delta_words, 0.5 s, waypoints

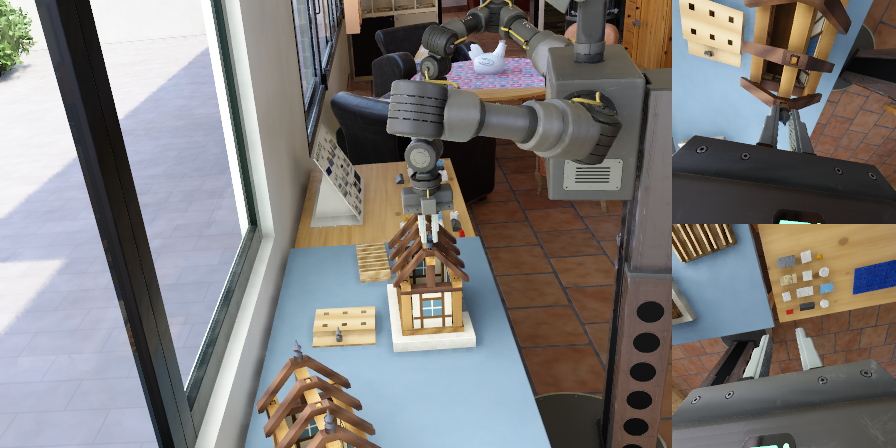R 257 642 1978, 0 100 0, 1 0 100, 34. L 150 687 1358, 2 100 2, 100 -2 -2, 14. Base. Camera 978, -4 42 91, 100 10 0

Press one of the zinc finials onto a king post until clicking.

R right 0 L down 8 tipaway 0 close 14 B500500500
